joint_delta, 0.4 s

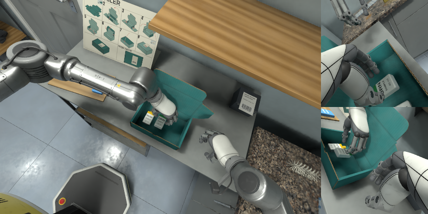R joints 90 103 -113 109 -51 24 140, 535 -398 165, 7 5 -100, 82 57 9, 34, tips 14 25 134, 25 76 135, 7 76 135, -12 76 131. L joints 79 19 -73 90 82 -52 -3, 585 -198 95, 0 0 -100, -4 100 0, 41, tips 13 -19 134, 25 -77 136, 7 -76 136, -12 -76 132. Torso joints 772. Base. Camera 346 -222 738, 40 8 -91, 45 -89 12

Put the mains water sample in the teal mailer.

R505501501500494504508501t499500500i500500500m500500500r500500500 L516599516611510482566523t499510500i500486500m500486500r501485500 T498 B500500500
